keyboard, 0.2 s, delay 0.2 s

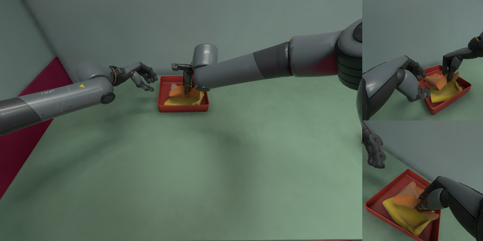R 23 446 581, -14 99 0, -6 -1 100, 0, tips 17 40 125, 24 55 126, 6 55 127, -13 47 121. L -115 400 546, 64 76 10, -12 23 -96, 33, tips 17 -22 123, 26 -71 125, 6 -71 125, -15 -71 121. Base. Head 0 49. Camera 538, 0 75 66, 100 0 0

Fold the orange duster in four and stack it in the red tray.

R> r10 w4 i1 j1 L> x1
